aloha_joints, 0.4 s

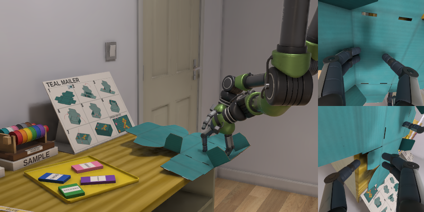R joints 15 13 63 17 -62 -120, 565 -211 39, 12 77 -63, -33 63 70, 50, tips 0 -34 146, 12 33 147, -12 33 147. L joints -50 -3 80 -57 -55 -98, 432 -32 21, 28 3 -96, 96 10 28, 50, tips 0 35 145, 12 -31 146, -12 -33 146. Torso joints 801. Base. Camera -248 1217 478, 59 -78 -20, -80 -60 1
[-0.879, -0.051, 1.404, -1.002, -0.963, -1.717, 0.39, 0.000, 0.035, 0.145, 0.012, -0.031, 0.146, -0.012, -0.033, 0.146, 0.263, 0.234, 1.100, 0.294, -1.090, -2.091, 0.39, 0.000, -0.034, 0.146, 0.012, 0.033, 0.147, -0.012, 0.033, 0.147, 0.801, 0.000, 0.000, 0.000]

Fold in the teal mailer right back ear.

[-0.879, -0.051, 1.401, -1.004, -0.961, -1.713, 0.46, 0.000, 0.036, 0.145, 0.012, -0.039, 0.147, -0.012, -0.038, 0.147, 0.262, 0.230, 1.107, 0.293, -1.091, -2.089, 0.39, 0.000, -0.034, 0.146, 0.012, 0.033, 0.147, -0.012, 0.033, 0.147, 0.801, 0.000, 0.000, 0.000]
